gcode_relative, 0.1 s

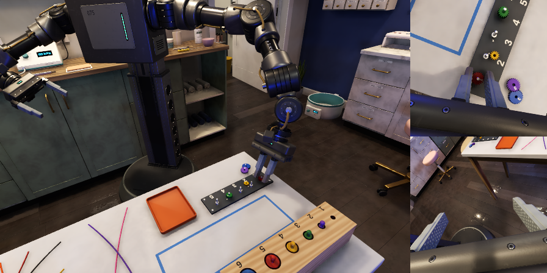R 466 -56 212, -9 84 -53, 97 -5 -25, 110. L 495 662 28, 35 -25 -90, -58 -81 0, 21. Camera 1010 652 487, -81 -25 -53, -26 97 -6

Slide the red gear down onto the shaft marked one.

T2 G91 G1 X0.0 Y0.0 Z0.0 A0.0 B-0.2 C0.0 S35.6
